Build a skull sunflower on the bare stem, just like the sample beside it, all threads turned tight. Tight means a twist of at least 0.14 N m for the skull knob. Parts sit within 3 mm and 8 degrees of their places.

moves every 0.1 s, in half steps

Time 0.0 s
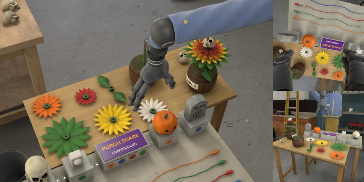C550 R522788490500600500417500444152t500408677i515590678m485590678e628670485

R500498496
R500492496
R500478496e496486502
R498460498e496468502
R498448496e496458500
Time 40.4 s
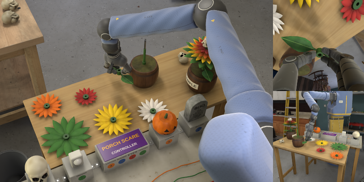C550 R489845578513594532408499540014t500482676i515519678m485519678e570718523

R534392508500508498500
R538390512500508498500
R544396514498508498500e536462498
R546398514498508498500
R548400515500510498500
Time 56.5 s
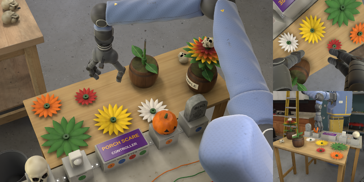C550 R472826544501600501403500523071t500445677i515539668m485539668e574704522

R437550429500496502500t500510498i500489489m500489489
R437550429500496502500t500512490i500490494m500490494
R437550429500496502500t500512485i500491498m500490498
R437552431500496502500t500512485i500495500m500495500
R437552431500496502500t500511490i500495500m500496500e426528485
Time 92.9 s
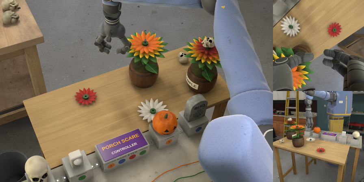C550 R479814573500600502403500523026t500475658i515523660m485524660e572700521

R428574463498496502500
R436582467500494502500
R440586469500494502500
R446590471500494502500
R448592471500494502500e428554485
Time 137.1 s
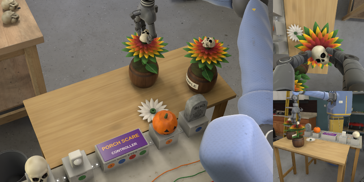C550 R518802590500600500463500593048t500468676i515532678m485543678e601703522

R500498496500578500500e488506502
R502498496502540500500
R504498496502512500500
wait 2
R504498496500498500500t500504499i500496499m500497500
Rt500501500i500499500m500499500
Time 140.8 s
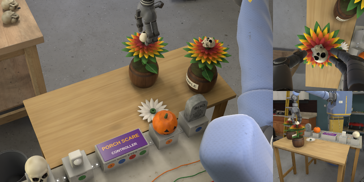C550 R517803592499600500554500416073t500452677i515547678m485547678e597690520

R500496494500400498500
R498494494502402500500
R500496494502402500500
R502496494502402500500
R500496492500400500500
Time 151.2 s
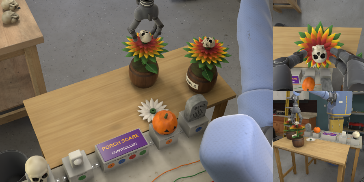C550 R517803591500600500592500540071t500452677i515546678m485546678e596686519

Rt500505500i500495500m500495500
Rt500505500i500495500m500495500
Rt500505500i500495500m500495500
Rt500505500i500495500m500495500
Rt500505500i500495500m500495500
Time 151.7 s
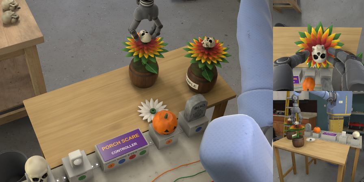C550 R517803591500600500592500540056t500460677i515539678m485538678e596686519

Rt500505500i500494500m500495500
Rt500505500i500494500m500495500
Rt500505500i500494500m500500499
Rt500505500i500494500m500501500
Rt500505500i500499500
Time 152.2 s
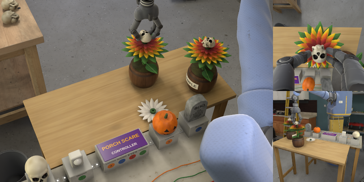C550 R517803591500600500592500539044t500468677i515532679m485536678e596686519

Rt500501499i500498499m500499500
Rt500506498i500493498m500494499
Rt500511497i500488497m500490498
Rt500513496i500486496m500488497
R500496496500504500500m500490498e490518506
R500496496500526500500t500513496m500489498e494526508
R500496496500550500500i500487497
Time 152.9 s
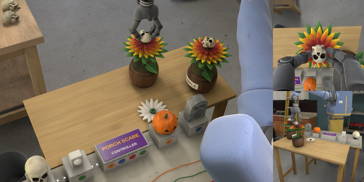C550 R517803591500600500595500532041t500470676i515531678m485535678e597688519

R500496498500574500500
R500496498500592502500
R500496498500602502500
R502496498500602500500e490520504
R502496498500602500500
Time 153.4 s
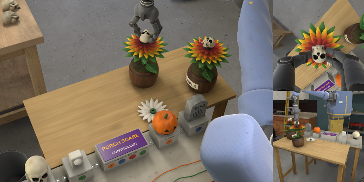C550 R517803591500600500588500453041t500470676i515531678m485534678e598693520

R500496498500602502500
R502496498500602502500e492520506
R502496498500600502500
R502498496500600502500
R502498496500600500500e490516504
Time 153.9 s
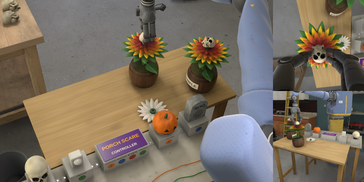C550 R518803591500600500515500401041t500470676i515531678m485535678e600698521

R502498496500602500500
R502498496500600500500
R502498496500596502500e498514502
R502498496500596502500
R502498496500596500500
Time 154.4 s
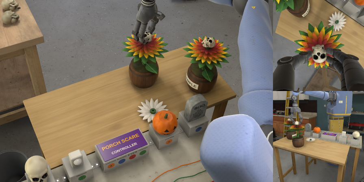C550 R518803591500600500431500428041t500470676i515531678m485534678e601700522

R502498496500598500500
R500498494500596500500e494512502
R502498494500596500500
R502498494500596500500
R502498494500596500500e492508502
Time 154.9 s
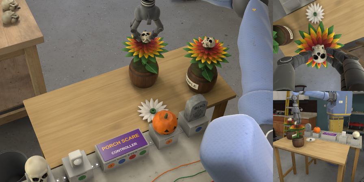C550 R518803590500600500400500509041t500470676i515531678m485534678e601704522

R500498494500596502500
R500498494500598502500e490502502
R500498494500594500500
R500498494500588500500e486502502
R500498496500580500500e488496500
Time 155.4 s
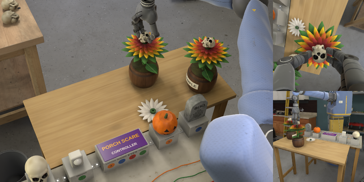C550 R518803590500600500442500581041t500470676i515531678m485534678e602704522

R502498496500570500500
R502498494500558500500
R502498494500548500500e490506502
R502498496500534500500
hold
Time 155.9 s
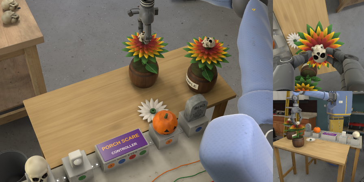C550 R517803590500600500487500599041t500470676i515531678m485535678e601703522

hold
Rt500512497i500488497
Rt500506499i500494499m500495499
R502498496500504500500t500499500i500501500m500501500
Rt500498500i500502500m500502500
Rt500497500i500503500m500503500
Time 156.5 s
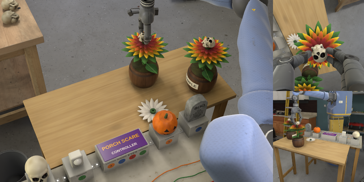C550 R518803590500600500489500599044t500468676i515533678m485537678e601703522

Rt500496500i500503500m500504500
Rt500490500i500509500m500508500
Rt500484500i500517499m500513500
Ri500513499m500508500
Rt500492500i500507500
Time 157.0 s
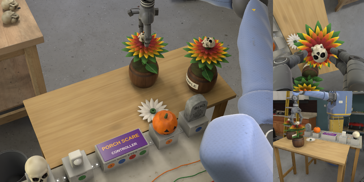C550 R518803590500600500490500599073t500452676i515548678m485548678e601704522

Ri500501500
R500486494e490494500
R500470494e488480498
R502448490e492462494
R506432482e498446490
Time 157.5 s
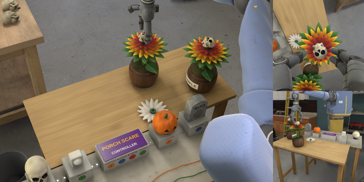C550 R518796589500600500490500599074t500451676i515548678m485548678e602699521

R506426468e508440486
R510430454500500500500e518444484
R515438446e524452484
R515450442e526458484
R513462438e526466486
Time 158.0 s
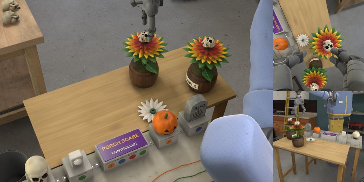C550 R520781576499600501490499599074t500451676i515548678m485548678e610685517

R510478456e514482492
R504490480
hold
hold
hold
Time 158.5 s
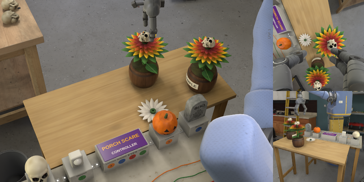C550 R521779573500600500490500599074t500451676i515548678m485548678e613682515

R502496494
hold
R502496494
hold
R500496496
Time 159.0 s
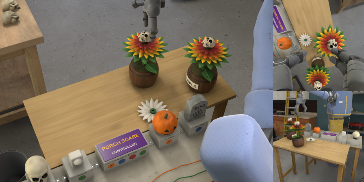C550 R521779572500600500490500599074t500451676i515548678m485548678e614682515

hold
hold
hold
hold
hold
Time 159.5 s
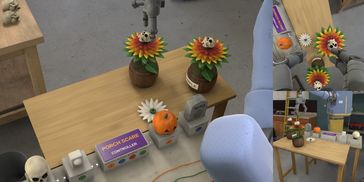C550 R521779572500600500490500599074t500451676i515548678m485548678e613682515

done
